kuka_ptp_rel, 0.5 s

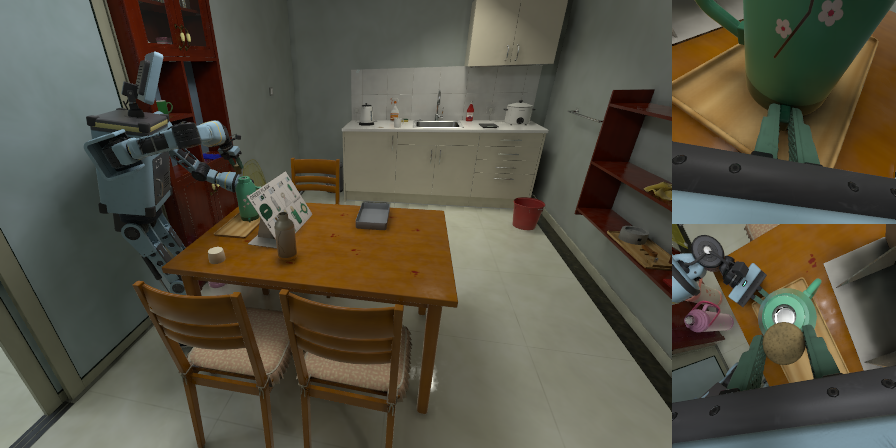R joints 116 19 -103 102 -91 58 32, 463 32 1081, 25 34 -91, 80 -59 0, 41. L joints 38 21 -30 57 -83 70 -97, 479 131 774, 4 -88 -46, -100 -5 0, 11. Torso joints 502. Base. Camera 728 -1796 1564, 13 89 -44, 99 -16 -3

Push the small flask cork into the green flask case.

R: PTP_REL {A1 -1.20, A2 -0.79, A3 -0.74, A4 -0.39, A5 -1.58, A6 -0.86, A7 0.80}
R: GRIP(19.8)
L: PTP_REL {A1 0.00, A2 0.00, A3 0.02, A4 -0.08, A5 0.04, A6 0.03, A7 -0.08}
L: GRIP(0.2)
